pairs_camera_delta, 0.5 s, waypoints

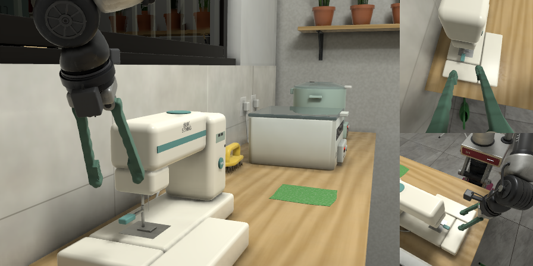R -127 62 679, 10 81 58, 99 -10 -4, 47. Camera 347, 0 -99 -15

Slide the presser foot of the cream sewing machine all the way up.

position x=-10 y=+39 z=+46 rotation rx=+9.0 ry=+20.4 rz=+6.9
